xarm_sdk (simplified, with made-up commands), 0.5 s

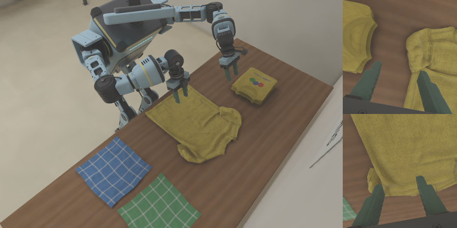R 581 -117 994, 30 0 -95, 0 100 0, 49. L 673 193 987, 45 -1 -89, 0 -100 0, 56. Base. Camera 1058 -766 1903, -39 47 -79, 74 67 4
right.set_servo_cartesian([581.4, -116.7, 993.8, 179.7, 17.6, 179.8])
right.set_gripper_position(380)
left.set_servo_cartesian([672.6, 192.6, 987.5, 179.7, -26.9, -0.1])
left.set_gripper_position(429)
base.move(0.0, 0.0, 0.0)

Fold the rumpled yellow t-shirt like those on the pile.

right.set_servo_cartesian([520.0, -34.0, 956.6, 179.6, 12.3, 180.0])
right.set_gripper_position(324)
left.set_servo_cartesian([697.6, 190.4, 950.4, 179.4, -32.1, 0.0])
left.set_gripper_position(398)
base.move(0.3, -0.2, 0.0)
